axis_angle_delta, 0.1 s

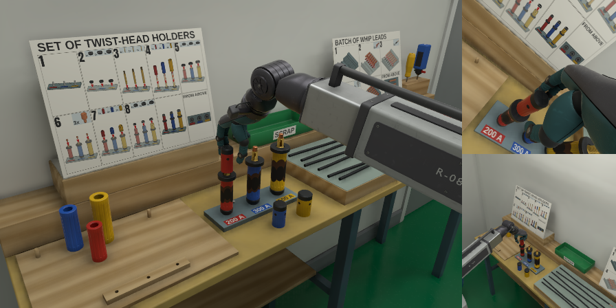R 718 -1 186, 0 -1 -100, 99 -15 0, 42, tips 14 21 122, 23 82 123, 6 76 123, -8 31 78, -18 32 70. Base. Camera 145 581 572, 64 -64 -43, -71 -71 1

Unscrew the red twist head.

position: 0.1 2.1 0.0; rotation: 0.24 0.36 0.90 0.4; gripper: 3.7; thumb: 0.0 0.0 0.0; index: 0.0 -1.1 0.0; middle: 0.0 -0.2 0.0; ring: 0.0 0.0 0.0; little: 0.0 0.0 0.0
base: 0.0 0.0 0.0
